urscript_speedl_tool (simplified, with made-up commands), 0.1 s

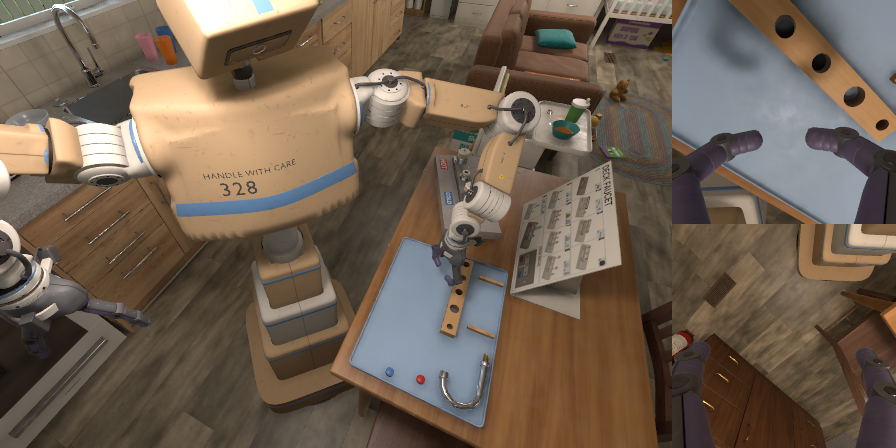R -399 499 202, 0 100 0, 94 0 33, 126, tips 0 -74 146, 0 74 147. L 293 819 510, -2 100 0, 31 0 -95, 34, tips 0 25 130, 0 -25 130. Base. Camera 1663, -2 76 65, 100 2 0

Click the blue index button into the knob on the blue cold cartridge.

right: speedl(in_tool([0.000, 0.000, 0.000, 0.00, 0.00, 0.00]), a=5)
right: rq_move(0)
right: set_thumb([0.000, 0.000, 0.000])
right: set_index([0.000, 0.000, 0.000])
left: speedl(in_tool([-0.232, 0.156, 0.019, -0.03, 0.02, -0.42]), a=5)
left: rq_move(187)
left: set_thumb([0.000, 0.000, 0.000])
left: set_index([0.000, 0.000, 0.000])
set_base([0.000, 0.000, 0.00])
